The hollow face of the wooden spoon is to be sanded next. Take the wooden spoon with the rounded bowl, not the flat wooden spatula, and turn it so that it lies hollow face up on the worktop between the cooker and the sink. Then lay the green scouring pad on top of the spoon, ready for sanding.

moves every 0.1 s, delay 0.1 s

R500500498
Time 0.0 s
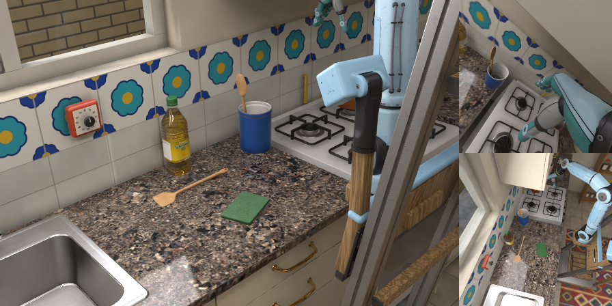C529 R574620674500600500433500574096t515488623i521606624m504606625r487607622l472604602e594563559

R498505496500502500500t500503501i500497501m500496500r500496500l500497501
R494513492501505501500t500507501i500493501m500493500r500493500l500495503
R487526486502510502500t500510501i500490501m500490500r500490500l500493504
R480539480503515503500t500511500i500489500m500489500r500490500l500494503
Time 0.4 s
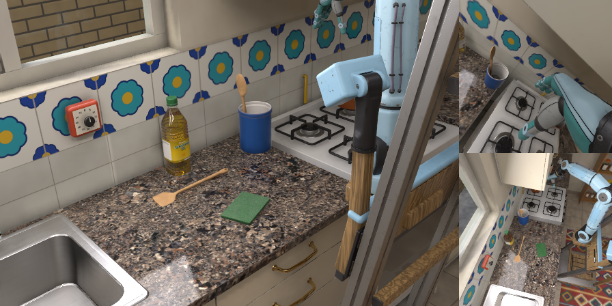C529 R572624673499600501437499577089t515495624i521598626m504600625r487600622l472600605e594562556

R473548476503519505500t500511500i500490500m500489500r500489500l501494503
R469553474503522506500t500511500i500490500m500489500r500489500l501494503
R468553474504523508500t500511500i500489500m500489500r500489500l500492503
R468551476504523510500t500511500i500489500m500489500r500489500l500491502
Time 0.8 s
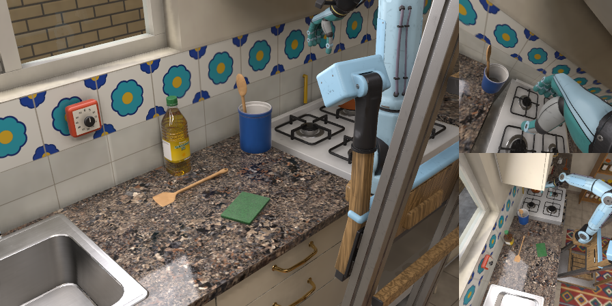C529 R564638667495600504453494588066t515506624i521587626m504588625r488588622l473593608e594562550

R468546478505522512500t500511500i500489500m500488500r500489500l500491501
R470543482505522514500t500510500i500490500m500489500r500489500l500492499
R472536485505519514500t500508500i500495500m500495500r500495500
R477528489504517514500t500502500i500496500m500496500r500496500l499495499
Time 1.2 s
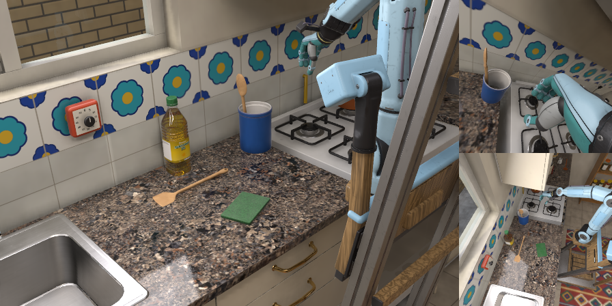C529 R551653661482598513480484597038t515520624i521573626m504573625r488574622l473579609e594562546

R480522492504514513500t500502500l500498500
R481519494505513514500t500504499i500495499m500497499l500496500
R479519496505513516500t500501500i500499500m500499500l500499500
R477517497506513519500t500501500l500498500
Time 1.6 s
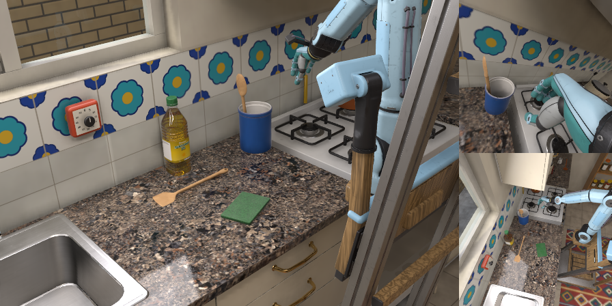C529 R544659660471593522498477597032t515523624i521570625m504571625r488572622l472575609e592562549

R477513499506514521500
R477510500507514522500i500501500
R477509501507514522500e476505531
R476509501507513522500
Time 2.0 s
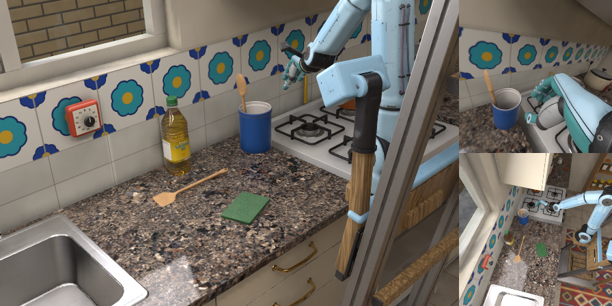C529 R536662661456584532517472595034t515522624i521571625m504571625r488572622l472574609e590562553

R476509501507513522500
R476509501507513522500
R476510501507513522500
R475510501507513522500
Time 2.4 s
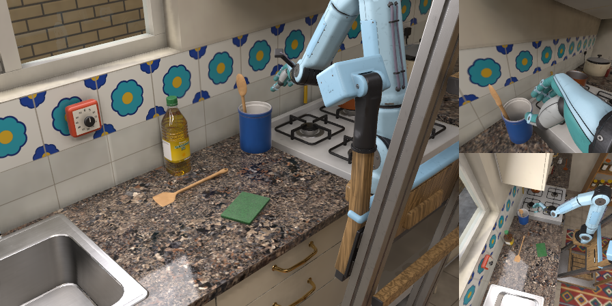C529 R527665662443567548539471587034t515522624i521571625m504571625r488572622l472574609e581564564

R475510502507513522500
R474509501507513522500
R475509502507514522500
R475509501507513521500
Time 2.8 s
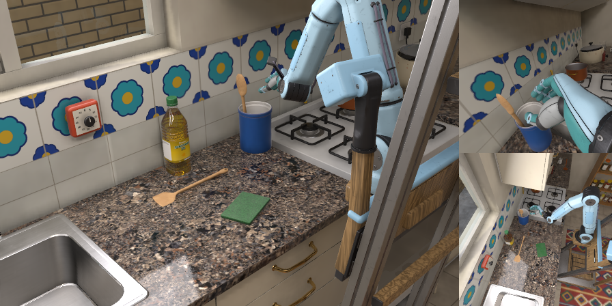C529 R519667664437550560556475579034t515522624i521571625m504571625r488572622l472574609e573568572

R476510501507513520500
R478508501506511518500
R483507500505509514500
R489504499503506509500
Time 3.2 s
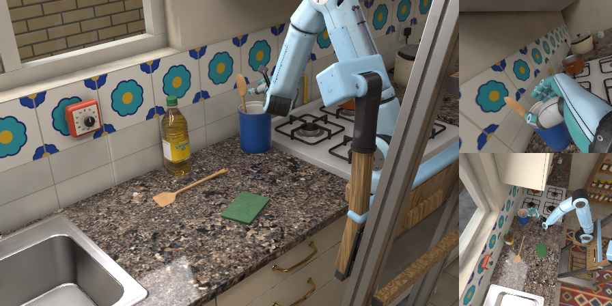C529 R511669666438530572571484568034t515522624i521571625m504571625r488572622l472574609e559575582

R495503499502503505500
hold
hold
hold
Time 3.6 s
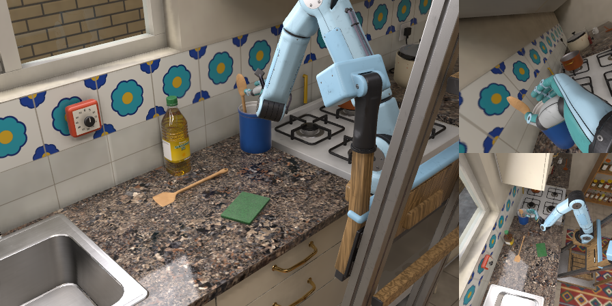C529 R510669666438526574574486566034t515522624i521571625m504571625r488572622l472574609e556577583

hold
hold
hold
R502500499
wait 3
R495502505
R489504511
R482507520500499500500
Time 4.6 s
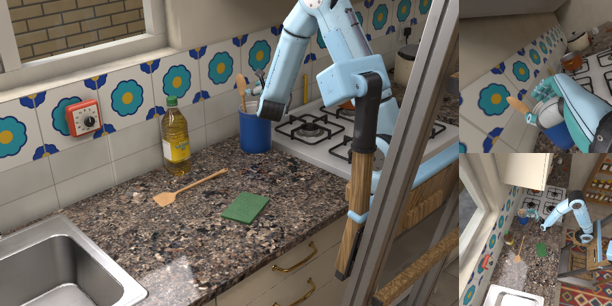C529 R510669666438526574574486566034t515522624i521571625m504571625r488572622l472574609e556577584

R478508525t500501500i500498500m500498500r500498500l500499500
R479508525t500504500i500495500m500495500r500495500l500495500
R482507521500499500500m500495500r500495500
R489505513t500504500i500495500m500495500r500495500l500495500
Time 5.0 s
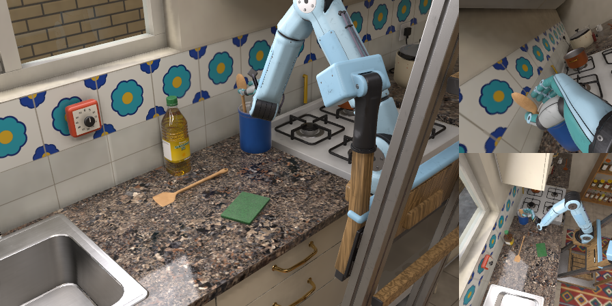C529 R503672675438526574573486567029t515524624i521568625m504568625r488569622l472572609e552582589

Rt500504500i500495500m500495500r500495500l500495500
R498501501t500504500i500495500m500495500r500495500l500495500
Rt500504500i500495500m500495500r500495500l500495500
Rt500504500i500495500m500495500r500495500l500494500
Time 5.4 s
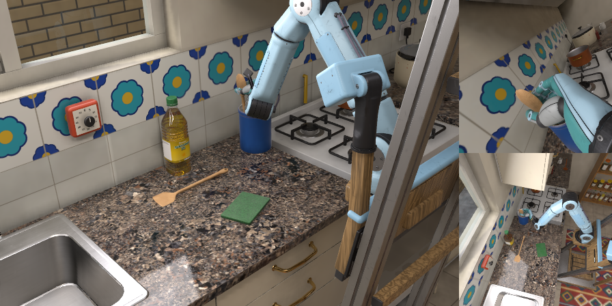C529 R501673677438526574573486567018t515529624i521562625m504562625r488563622l472566609e551583591

Rt500504500i500495500m500495500r500495500l500494500
Rt500504500i500494500m500495500r500495500l500494500
Rt500504500i500494500m500495500r500494500l500494500
R501500499t500504500i500494500m500495500r500494500l500494500
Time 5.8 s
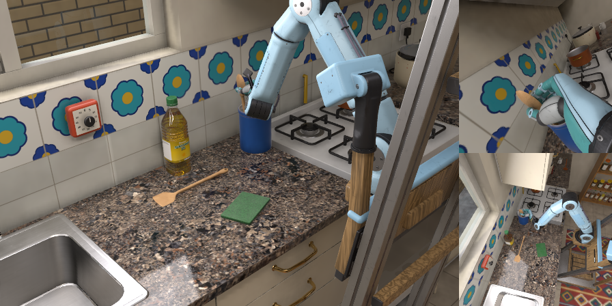C529 R500673677438526573573486567008t515533624i521556626m504556626r488557622l472559609e551583591

Rt500505500i500495500m500495500r500494500
Rt501510497i500495498m500498499r500498499l501495500
Rt502521492i499490495m500496497r500496498
R501499499t503529487i499487493m500494496r501495498
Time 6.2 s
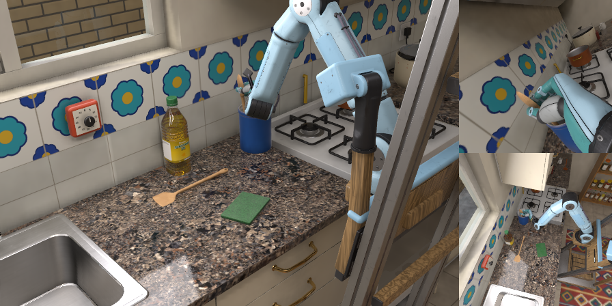C529 R500673677438526574573486567003t515534625i521553626m504553626r487554622l472552610e551583591

R503493499r501495498
R505485499500500501500t503528487i498484493m501492496l500498500
R509471498501500502500t503527488r501493497
R512460498r501494497
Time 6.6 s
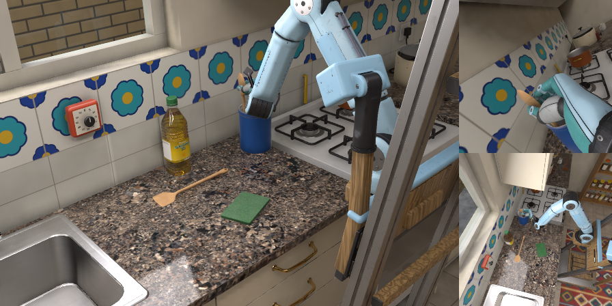C529 R501670677437526574573485567001t515537624i518553625m504553625r487554622l472550610e553581588

R516449498502500502500
R518442498502500503500
R519439498502500503500i503483493r500497499
R519439498502500503500
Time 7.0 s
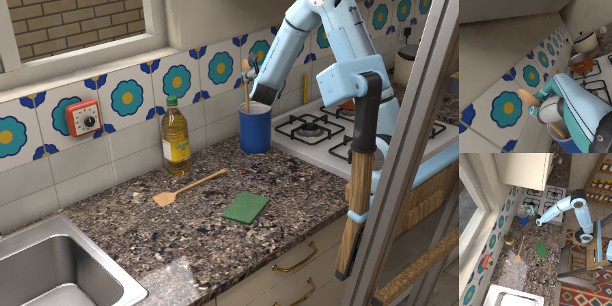C529 R506654677437523574573486567000t515537624i516553625m504552625r488552621l473549610e564572578

R518442498503500503500
R517446499
R514457499502500502500
R510468499
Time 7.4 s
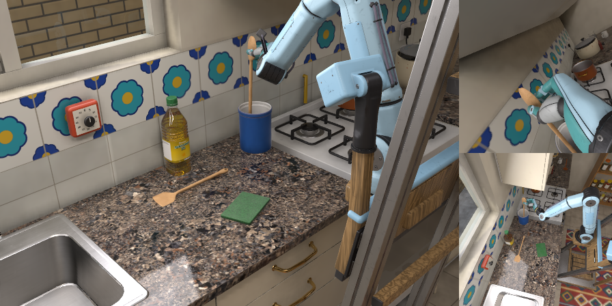C529 R510638677436520575573486566000t515538624i518554626m504552625r487552622l473549610e572567570

R506481498
Rt502525489i501481492m500493497
R502496498501500500500
hold
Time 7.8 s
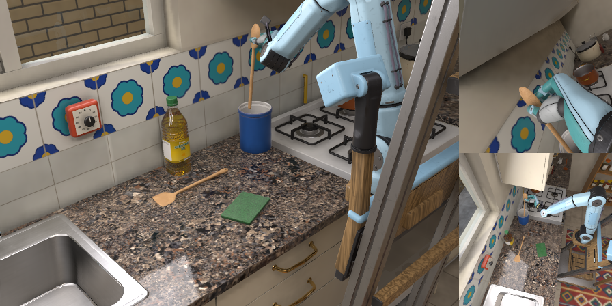C529 R513630677436518575574486566000t516538624i519554626m504552625r487551621l473549610e577565565

Rt499526488i497484492m501495497r501496498
Rt497524490i496486494m501496498r501496498
Rt496519493i495489496m501497499r501497499
Ri494490496
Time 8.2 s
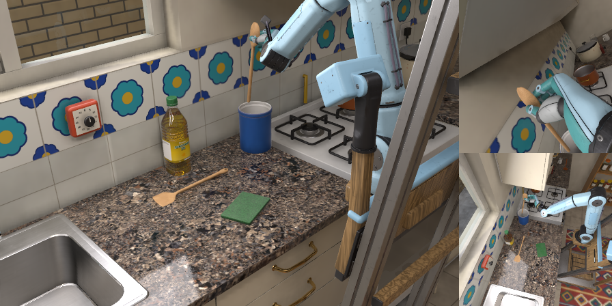C529 R513629677436518575574486566000t519537624i526552626m504551625r487553622l473549610e577565565

Ri496488495
Ri498486494m500496498
hold
hold
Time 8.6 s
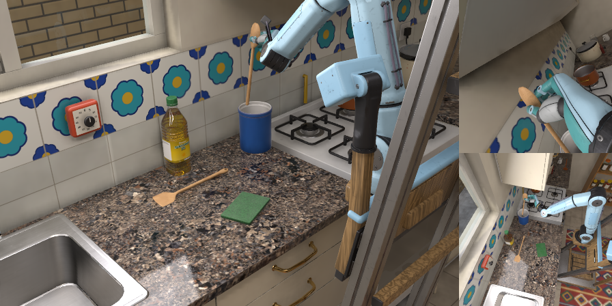C529 R513629677436518575574486566001t517537624i522553626m504552625r488553622l473549610e577565565

R501500493500501497500
R502501487499502494500
R503501477499503488500
R504502469499504483500
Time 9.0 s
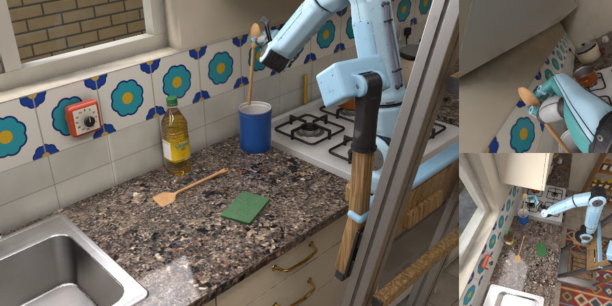C529 R513630675438521575574483565001t517537624i522553626m504552625r488553622l473549610e577565563

R503503463500505479500
R502506459500505477500
R500508456500505475500t498522491i498486494r500496498
R499511454500504475500t498524489i498484493m500495497
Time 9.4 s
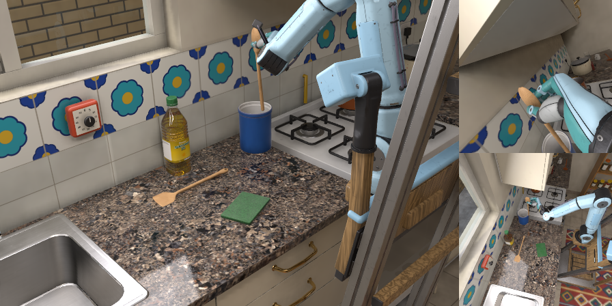C529 R514631665446533578572470562001t517537624i522553626m504552625r488553622l473549610e579564558

R496514453501502474500t499527488i498483492
R494517452502501474500
R491521451502499474500r501496498
R488524449503498475500
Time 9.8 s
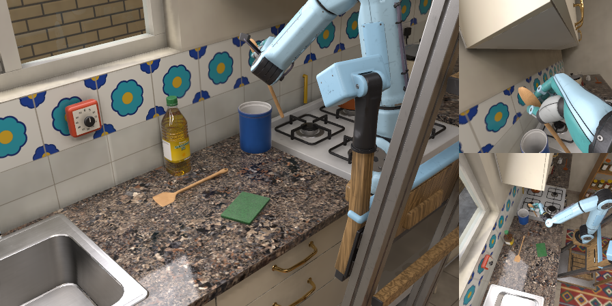C529 R513635651460546579563451560000t517537624i522553626m504551625r487552622l473549610e579563554

R485528448503496475500
R482531448504495476500
R480535448504493476500
R477538448504491477500
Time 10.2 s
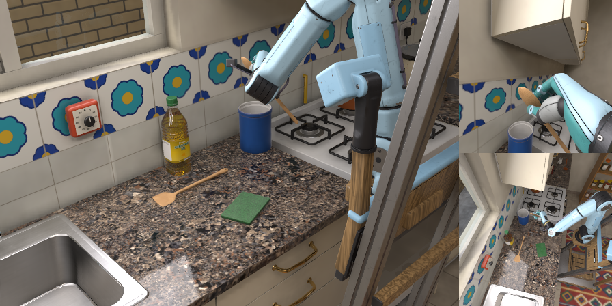C529 R507645633472554579542433561000t517537624i523553626m504551625r488552622l473549610e571565555

R474542448504489478500
R472544449504487479500
R470546450504486480500
R470547452504484481500
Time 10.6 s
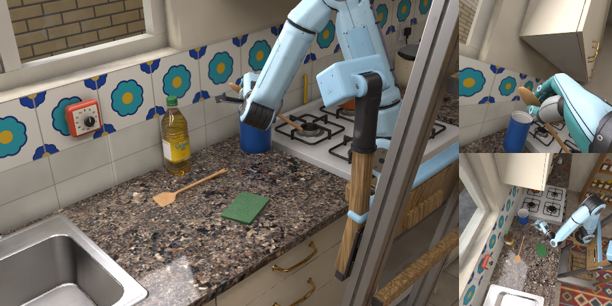C529 R499658617477558578517423561000t517537624i523553626m504551625r488552622l473549610e556570558

R468548454504483482500
R467549455504483483500
R467550457503482484500t498527488i497482492
R466550457503482485500
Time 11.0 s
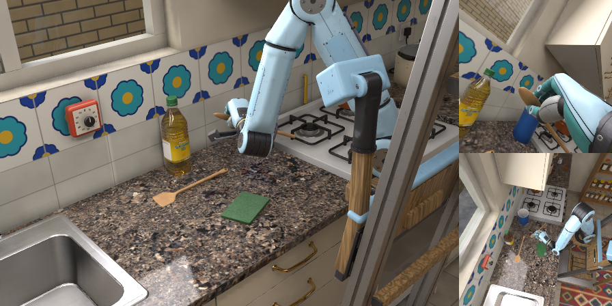C529 R489672605475559577493420559000t517537624i523553626m504551625r488552622l473549610e543576559

R466550458503481485500
R465550458503481485500
R466550459503481486500t499525488i501480491r500499499
R465550459502481486500
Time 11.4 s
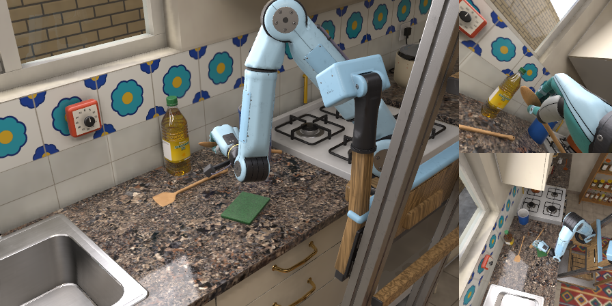C529 R477687592471561573468421553000t515538624i518554626m504551625r488551621l473549610e527587558

R466550459502481486500
R466550459502481486500
R466550459503481486500e468538495
R466550460503481486500e471536495
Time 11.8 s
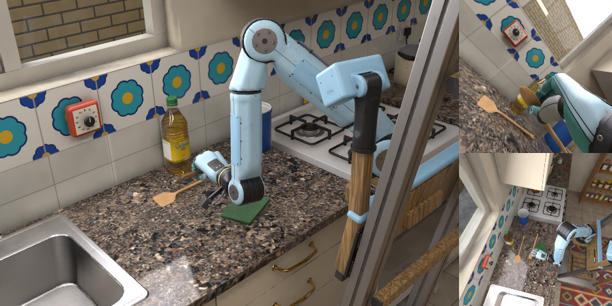C529 R464705578466565567444428541000t516538624i520554626m504552625r488552621l473549610e512601553

R468548463502482487500
R473547468502484488500
R481542476501489492500
R489537485501493495500
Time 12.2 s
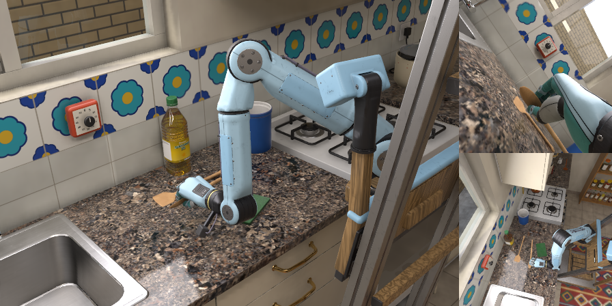C529 R453721566463569562427437527000t516538624i520554626m504552625r488552621l473549610e504612551

R495529492
R498523497500498499500
R500515499
hold
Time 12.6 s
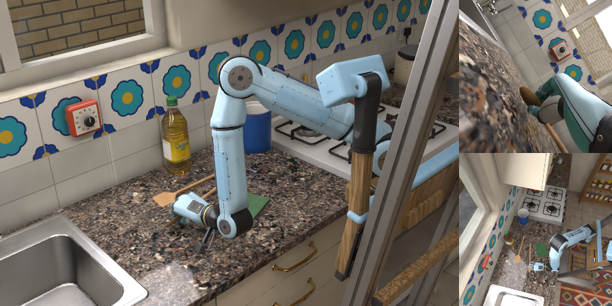C529 R451730564463570561424439524000t516538624i520554626m504552625r488552621l473549610e500619550

hold
Rt498525488m501495498
hold
hold
hold
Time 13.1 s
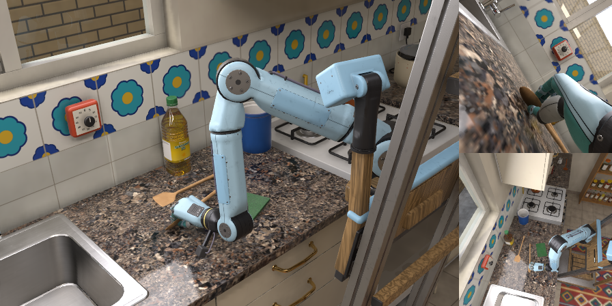C529 R451732564463570561424439524000t515538624i520554626m504552625r488552621l473549610e500619550

hold
R502500500
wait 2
R501500500498500501500
R501500500496500502500
R501501501495500503500
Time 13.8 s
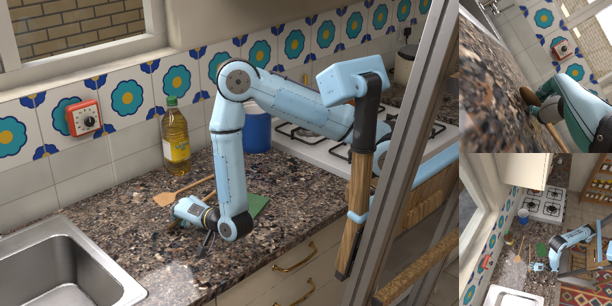C529 R451732564462570560425439524000t515538624i520554626m504552625r488552621l473549610e500619550

R502501500496500503500t498519492i500484493m500497498r500499500
Rt499507498i500495498m500499499
R503500498t500499500i499500500m500501500r500501500
R504499498i498502500l500501500
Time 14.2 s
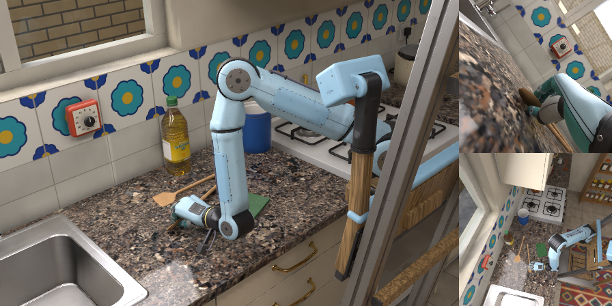C529 R451732564460572557426438527002t515536624i522553626m504552625r487553622l473549610e500619552

R505497497t500500499m500501500r500501499l500502500
R508496495i499502500m500501500
R511495493t500498500i499503500m500503500r500503500l500504500
R516494490t500495500i499507500m500507500r500507500l500507500
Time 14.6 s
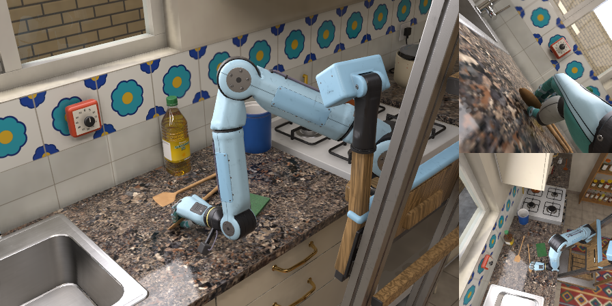C529 R452731563460572557427438527005t515535624i520556626m504554625r487554621l473551609e500619551

R520492488499500499500t500497500i500504499m500505500r500504500l500505500
R521488487494500496500t500496500i501505499m500506500r500506500l500507500
R519484489490500493500t500494501i501506500m500507500r500507500l500508500
R514486492491500493500t500493501i501507500m500508500r500508500l499512500
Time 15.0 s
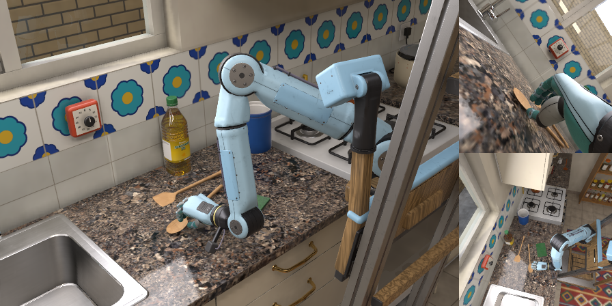C529 R458727559462576554425441530018t515530624i521563625m504562625r487562621l473560609e504613550

Rt500496500l500510500
Rt500499500i500502500
R502499499499500499500t500501500
hold
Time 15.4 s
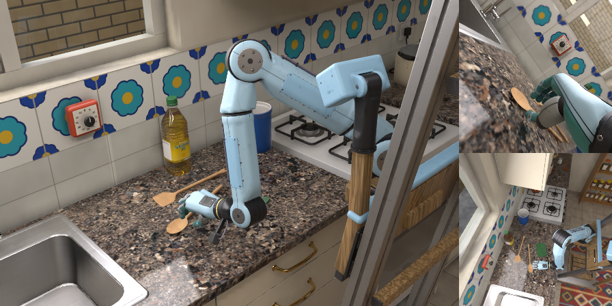C529 R460725557465580550422446532027t515526624i521567625m504567625r487568621l472569609e507608552

hold
hold
R502497500e500498503
R502491499e501490498
R502482499e503481494
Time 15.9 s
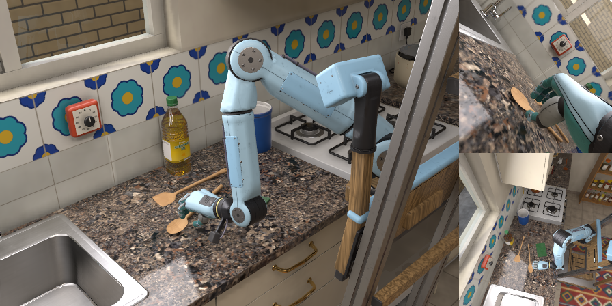C529 R461725557465580549422446532026t515526624i521567625m504567625r487568621l473569609e507607551

R501474499e505473491
R501467499e508466491
R501466499e508465493
R502468499e506468495
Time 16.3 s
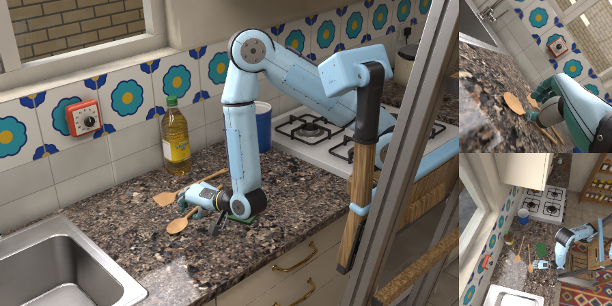C529 R461716557465580549422446532026t515526624i521567625m504567625r487568621l473569609e510596547

R502471499e504471496
R501472499e503472496
R501471500e503471497
R501470499e503471497
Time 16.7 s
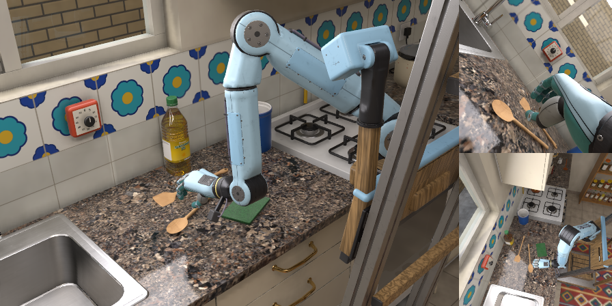C529 R461708557465580549422446532026t515526624i521567625m504567625r487568621l473569609e511589545

R501471500e503471497
R501471500e503472497
R501472500e503473497
R501474499e502474497
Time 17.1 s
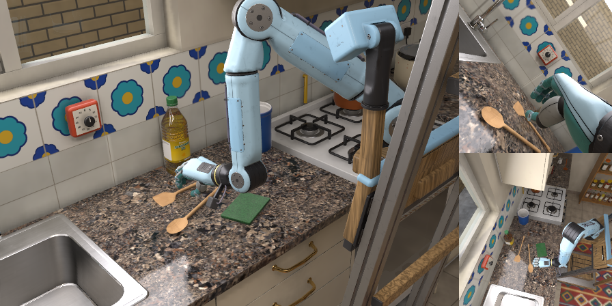C529 R461698557465580549422446532026t515526624i521567625m504567625r487568621l473569609e512579543

R501479500e499479496
R501486500e497486497
Re497493499
hold
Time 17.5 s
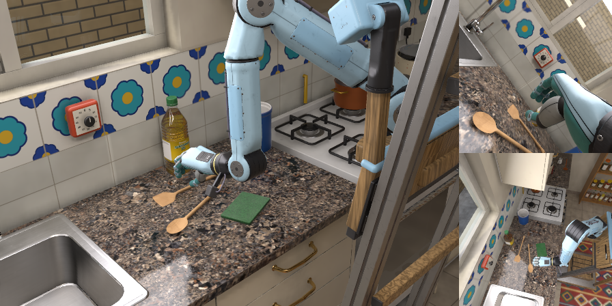C529 R461691557465580549422446532026t515526624i521567625m504567625r487568621l473569609e513571540

hold
hold
Ri500501500
Rt499491502i500512501m500505501r500501501
Rt499471500i500529498m499519500r500514501l499506500
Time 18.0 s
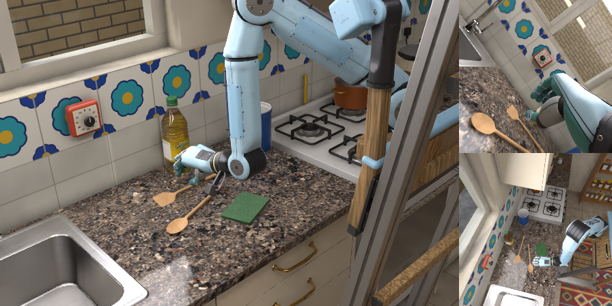C529 R461690557465580549422446532027t515526625i521568625m504568625r487568621l473569609e513570539

Rt499453492i500547490m499545493r500533499l497524497
Rt499450484i500548483m500551487r500551489l496539489
Rt498464483m500542484r501545485l497545478
Rt499481487i500518488r501529486l500529481
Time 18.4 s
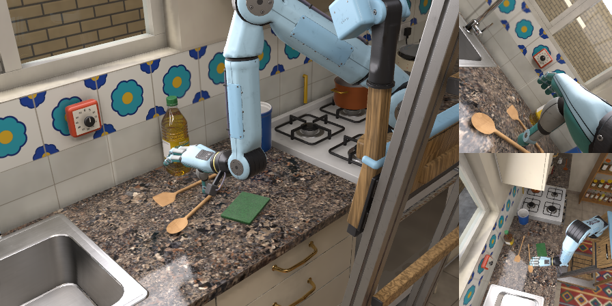C529 R461690557465580549422446532096t514476617i521618615m504615618r487608618l469600604e513570539

Rt502493494i500507495m500510493l502514488
Rt502497496r500507495l501507492
R502501500t502503503i500498502m500498502r499499502l502499501
R507505504498500498500t500508506i500494505m500493506r500494505l502495505
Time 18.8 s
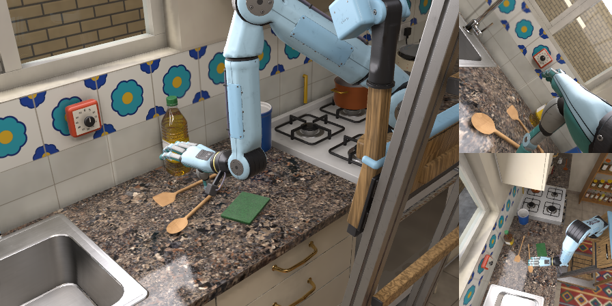C529 R461690557465580549422446532096t515464607i521630607m504630609r488629606l470623586e513570539

R514511510495500496500t500512509i500491508m500490509r500490509l502491509
R525520519490500493500t500511508i500489509m500489509r500489508l501491508
R534527527487500491500t500508505i500489508m500489507r500495504l500497503
R541533532484500488500i500494504m500494503r500495503l500496503
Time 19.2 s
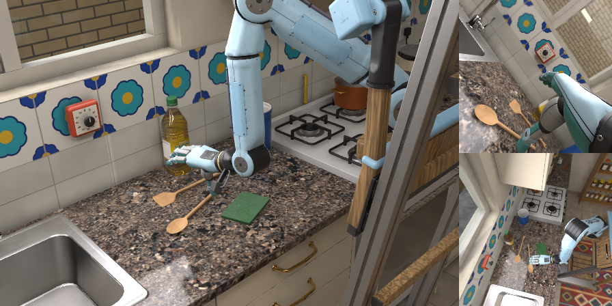C529 R465694561469584544420452536096t515476616i521619616m504619618r488618615l472613596e513570543

R545536535483499487500t500503502i500495503m500496502r500496502
R547538536482499486500t500500501m500499500
R548539537481499486500t500503501i500492504m500495502
R548540538481500486500t500497498i500499501m500499501
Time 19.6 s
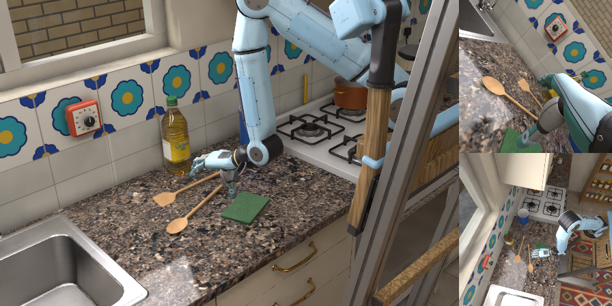C529 R481708572483595525414473543096t515480619i521612621m504613621r488614617l472610598e515572562

R547540537481500486500t500501500
R544540534483500487500m500502500
R539539530485500489500t500502501i500501499
R527536521490500493500
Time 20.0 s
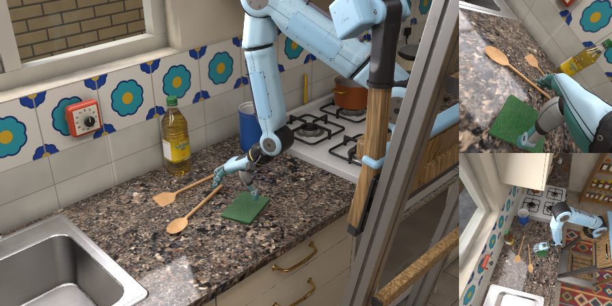C529 R496721583496600506411494546096t515481619i521612621m504613622r488613618l472610598e520577583

R516529512494500496500
R507519504
R503510501
hold
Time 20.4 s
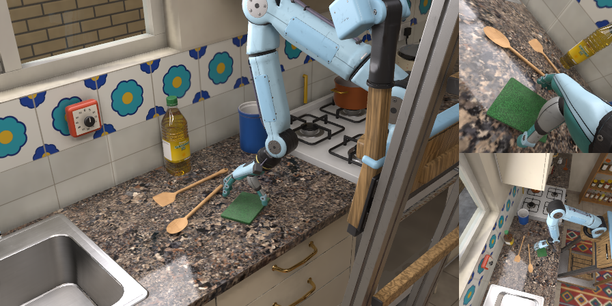C529 R500728585500600500411500546096t515481619i521612620m504613622r488613618l472610598e520583590

hold
hold
hold
R501500499
hold
R501500498
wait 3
R500507498
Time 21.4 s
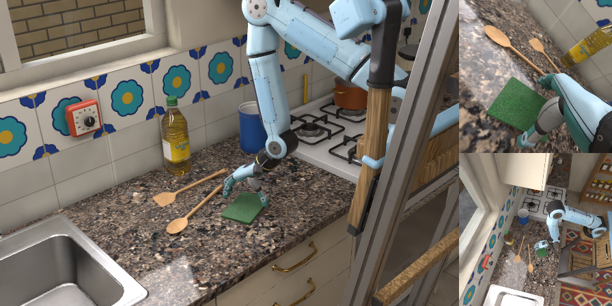C529 R500728585500600500411500546096t515481619i521612620m504613622r488613618l472610598e520583590

R499513496t500502501i500499501m500498501r500499501l500498502
R499517496t500505503i500495503m500494503r500496503l500494504
R500517497t500508504i500492504m500491503r500493504l500492506
R501513498t500510504i500490504m500489502r500490503l500491505
